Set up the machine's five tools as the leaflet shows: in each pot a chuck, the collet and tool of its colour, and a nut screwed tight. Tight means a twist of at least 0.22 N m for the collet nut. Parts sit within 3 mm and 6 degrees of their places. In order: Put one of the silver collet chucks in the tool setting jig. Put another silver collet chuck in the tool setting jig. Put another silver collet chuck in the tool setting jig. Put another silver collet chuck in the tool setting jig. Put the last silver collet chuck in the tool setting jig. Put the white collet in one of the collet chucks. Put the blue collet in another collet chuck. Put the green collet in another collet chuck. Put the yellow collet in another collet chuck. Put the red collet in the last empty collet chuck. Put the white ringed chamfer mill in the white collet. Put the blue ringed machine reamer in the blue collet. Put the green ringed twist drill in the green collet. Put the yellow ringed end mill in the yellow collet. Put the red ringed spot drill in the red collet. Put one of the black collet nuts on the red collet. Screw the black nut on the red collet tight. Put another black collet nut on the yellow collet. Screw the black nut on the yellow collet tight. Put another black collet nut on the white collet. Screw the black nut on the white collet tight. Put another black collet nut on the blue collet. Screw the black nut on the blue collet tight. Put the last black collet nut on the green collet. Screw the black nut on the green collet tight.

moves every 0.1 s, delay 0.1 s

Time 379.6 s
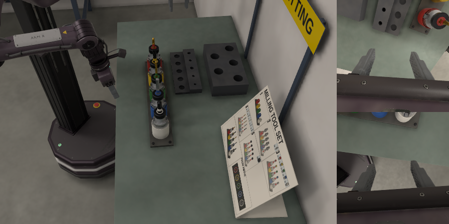C551 R443728457519598500540492408065e361647428 L510718582500600500406500467065e472628642

R470486457498482507500e482476495
R469486458498482508500e484481497
R470486458499482508500e488479498
R472487459499482507500e492477498
R477489467498486505500e494482499
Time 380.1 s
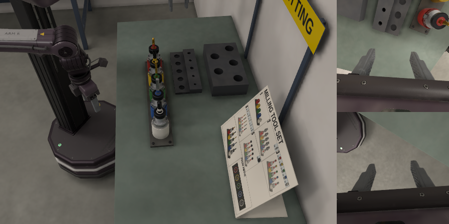C551 R428721436507600501567497425065e353637427 L510718582500600500406500467065e472628642

R483492477498490504500e497489499
R491496489e501494499
R497498498
hold
hold
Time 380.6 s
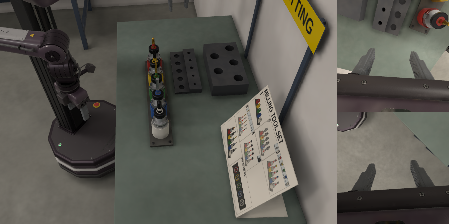C551 R421718425500600500578500437065e349631427 L510718581500600500406500467065e472628641

hold
hold
hold
hold
hold
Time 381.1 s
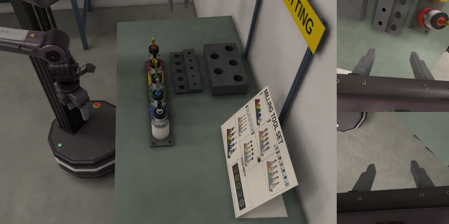C551 R421718425500600500578500437065e350631427 L510718581500600500406500467065e472628642

hold
hold
hold
hold
hold
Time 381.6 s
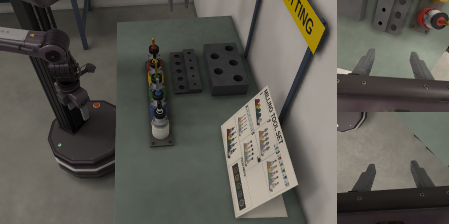C551 R421718425500600500578500437065e350631427 L510718581500600500406500467065e472628642

done
